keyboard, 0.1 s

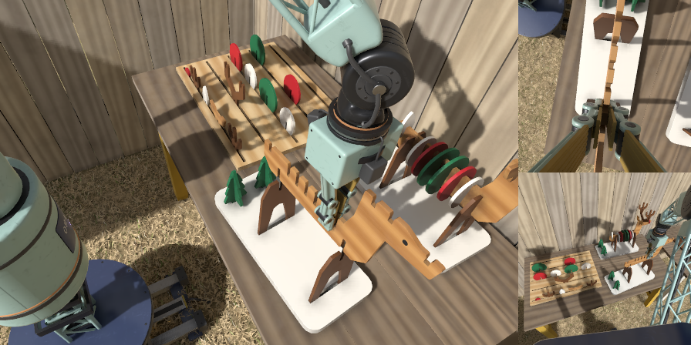R 146 605 405, 0 100 -1, 84 1 55, 7. Base. Camera 875, 1 76 65, 100 -1 0

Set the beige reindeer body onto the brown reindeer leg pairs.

> f3 x7
